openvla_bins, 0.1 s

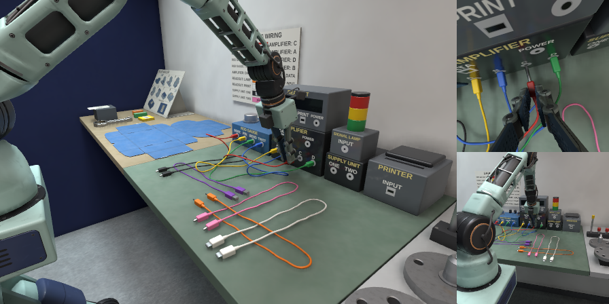R 178 10 804, 32 79 53, 57 29 -77, 12. Base. Camera 355, -3 -94 -35

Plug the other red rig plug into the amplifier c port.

130 128 129 128 128 128 0 128 128 128
